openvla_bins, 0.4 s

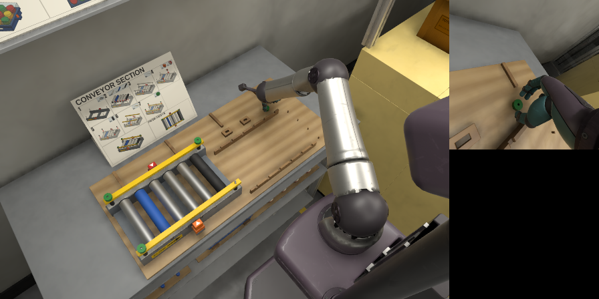R 183 -193 1427, 3 53 85, 35 -80 49, 34, tips 15 23 124, 24 72 125, 6 72 125, -10 40 66, -21 39 59. Base. Camera 1130, -1 -56 -83

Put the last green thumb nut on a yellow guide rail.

128 134 138 129 127 128 91 128 128 128 128 128 128 128 128 128 128 128 128 128 128 128 128 128 128
